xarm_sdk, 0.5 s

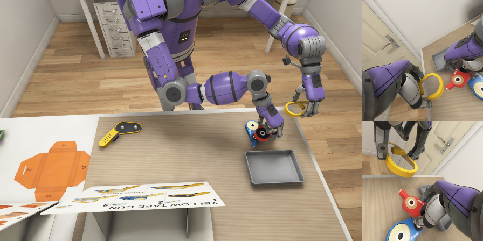R 543 74 875, 1 0 -100, 98 17 1, 45, tips 16 16 124, 24 75 125, 5 77 125, -10 43 56. L 560 203 947, 0 0 -100, -96 27 0, 52, tips 14 -11 124, 24 -80 125, 7 -78 126, -11 -43 56. Base. Camera 770 -463 1591, -50 31 -81, 53 85 0
right.set_servo_cartesian([543.2, 74.3, 875.0, 179.6, 0.0, 100.0])
right.set_gripper_position(397)
right.move_thumb(15.7, 16.4, 124.5)
right.move_index(23.5, 75.0, 125.2)
right.move_middle(5.2, 77.5, 125.2)
right.move_ring(-10.2, 43.0, 56.1)
left.set_servo_cartesian([559.7, 202.5, 947.0, -179.8, -0.1, -105.6])
left.set_gripper_position(465)
left.move_thumb(14.5, -11.1, 124.4)
left.move_index(23.5, -79.6, 125.4)
left.move_middle(6.6, -77.7, 125.7)
left.move_ring(-10.7, -43.4, 56.1)
base.move(0.0, 0.0, 0.0)

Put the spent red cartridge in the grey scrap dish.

right.set_servo_cartesian([629.0, 17.1, 869.1, 179.8, 0.1, 100.5])
right.set_gripper_position(267)
right.move_thumb(20.2, 66.7, 103.3)
right.move_index(20.6, 48.5, 117.2)
right.move_middle(4.9, 51.1, 115.7)
right.move_ring(-10.2, 43.1, 56.1)
left.set_gripper_position(332)
left.move_thumb(19.5, -62.8, 105.6)
left.move_index(20.9, -50.5, 118.2)
left.move_middle(5.6, -52.1, 117.3)
left.move_ring(-10.7, -43.5, 56.1)
base.move(-0.2, -0.2, 0.0)
